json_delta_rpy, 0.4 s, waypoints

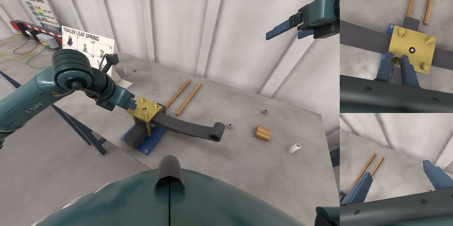R 540 -349 351, 75 12 -65, 14 -99 -2, 98. L 431 137 167, 43 -25 -87, -49 -87 0, 18. Base. Head 0 48. Camera 108 0 483, 67 0 -74, 0 -100 0

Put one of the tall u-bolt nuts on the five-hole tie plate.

{"right": {"position": {"x": 0.0, "y": -0.1, "z": 0.0}}, "left": {"position": {"x": 0.2, "y": 0.0, "z": -8.9}, "rotation": {"roll": -0.1, "pitch": 0.0, "yaw": -0.1}, "grip": 0.00}, "base": {"forward": -0.1, "left": 0.0, "turn_left": 0.0}, "head": {"pan": 0.0, "tilt": -0.1}}
